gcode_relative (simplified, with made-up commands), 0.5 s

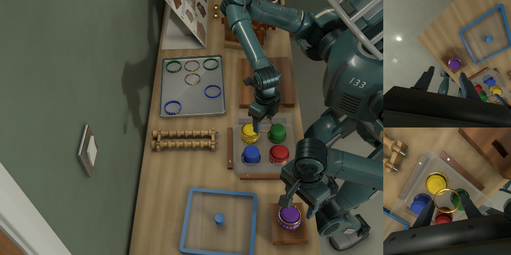R 345 -68 90, 0 0 -100, -90 -44 0, 62. L 450 309 247, -1 0 -100, 25 -97 0, 60. Base. Camera 816 716 1209, -17 -60 -78, -92 37 -8

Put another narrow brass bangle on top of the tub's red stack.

T1 G91 G1 X-9.7 Y88.6 Z-5.7 A-0.3 B0.1 C0.0 S57.1
